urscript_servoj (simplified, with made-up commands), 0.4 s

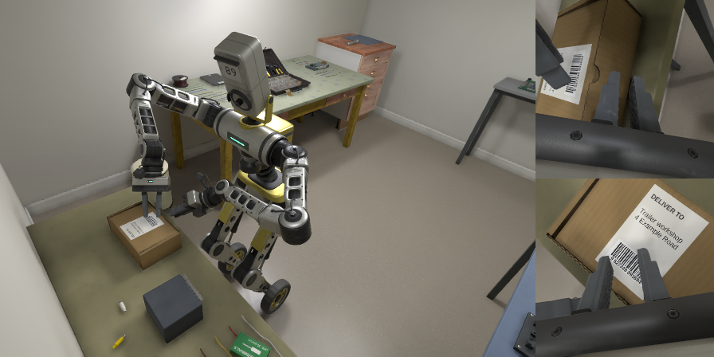R joints 122 26 -122 107 -85 35 32, 483 -2 98, 37 44 -82, 76 -65 0, 28. L joints 87 45 -103 136 -157 51 10, 406 10 58, 60 -59 -54, -67 0 -74, 12. Torso joints 333. Base. Camera 816 751 843, -61 -51 -60, -68 72 8
right: servoj([2.1263, 0.4502, -2.1303, 1.8737, -1.4842, 0.6136, 0.5503])
right: rq_move(190)
left: servoj([1.5117, 0.7769, -1.7896, 2.3734, -2.7353, 0.8826, 0.1797])
left: rq_move(227)
set_torso([0.333])
set_base([0.000, 0.000, 0.0000])

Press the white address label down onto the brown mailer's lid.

right: servoj([2.1977, 0.5816, -2.1043, 1.9601, -1.4121, 0.6831, 0.4681])
right: rq_move(94)
left: servoj([1.6361, 0.9088, -1.7711, 2.4302, -2.5515, 0.8210, 0.0821])
left: rq_move(107)
set_base([0.000, 0.000, 0.0003])
